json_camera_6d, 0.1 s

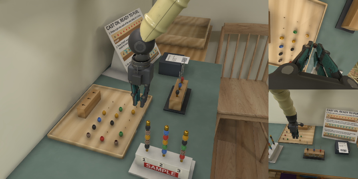R 22 37 888, -1 82 57, 94 20 -27, 15. Base. Camera 1443, 0 -82 -57
{"arm": {"position": [0.022, 0.037, 0.888], "rotation": [0.335, -0.538, 0.773, 0.942, 0.197, -0.271], "gripper": 0.015}, "base": [0.000, 0.000, 0.000]}

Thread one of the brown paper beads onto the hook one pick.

{"arm": {"position": [0.070, -0.007, 0.885], "rotation": [0.335, -0.539, 0.772, 0.942, 0.188, -0.277], "gripper": 0.009}, "base": [0.000, 0.000, 0.000]}
